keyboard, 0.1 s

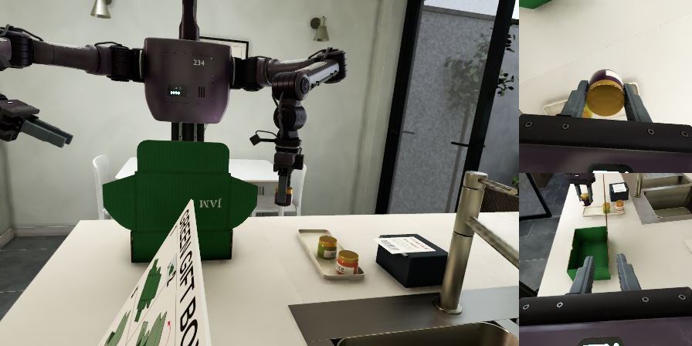R -392 109 660, 89 42 18, 20 0 -98, 30. L 82 252 846, 0 100 0, 24 0 97, 47. Base. Camera 388, 1 22 97, 100 -7 0

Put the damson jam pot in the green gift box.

L> a24 s3 q3 x10
